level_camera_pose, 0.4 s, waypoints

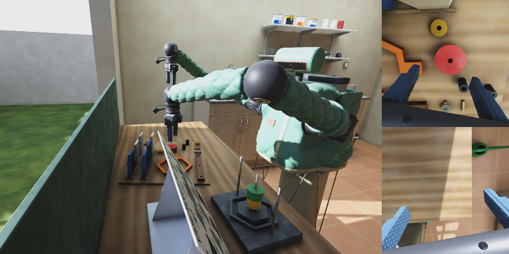R -126 170 1403, 0 100 0, -38 0 92, 110. L -79 384 980, 1 100 0, 23 0 97, 75. Camera 1344, 1 32 95, 100 -3 0
R468542601500600500462500592110 L480596495501600500523500597075

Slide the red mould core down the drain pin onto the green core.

R469542601500600500462500592110 L479597497500600500523500597075
